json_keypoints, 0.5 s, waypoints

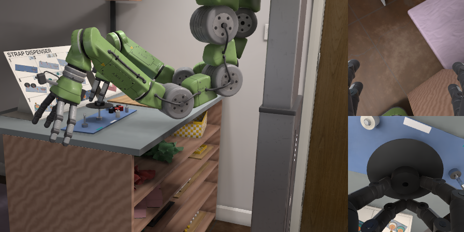R 624 -17 91, 32 14 -94, -39 92 1, 34, tips 18 -26 146, 18 25 146, -18 5 146, -18 -5 145. L 425 542 132, 30 29 -91, 82 -57 8, 126, tips 18 74 147, 18 -74 147, -18 -74 147, -18 74 147. Base. Camera -258 1430 449, 34 -91 -24, -93 -36 3
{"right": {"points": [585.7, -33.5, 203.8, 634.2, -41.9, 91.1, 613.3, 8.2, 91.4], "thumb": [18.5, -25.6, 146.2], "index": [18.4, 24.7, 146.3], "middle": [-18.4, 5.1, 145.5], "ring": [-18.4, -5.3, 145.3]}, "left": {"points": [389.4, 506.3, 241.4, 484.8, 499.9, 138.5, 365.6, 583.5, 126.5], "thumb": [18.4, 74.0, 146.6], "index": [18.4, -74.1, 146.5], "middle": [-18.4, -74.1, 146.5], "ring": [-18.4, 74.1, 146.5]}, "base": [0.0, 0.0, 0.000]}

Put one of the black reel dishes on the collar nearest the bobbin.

{"right": {"points": [586.5, -32.6, 198.1, 632.2, -34.3, 85.4, 616.9, 2.2, 85.6], "thumb": [18.5, -9.7, 141.2], "index": [18.4, 0.8, 137.3], "middle": [-18.4, -14.9, 134.3], "ring": [-18.4, 14.7, 134.2]}, "left": {"points": [389.3, 506.2, 241.4, 484.7, 499.9, 138.5, 365.5, 583.5, 126.5]}}
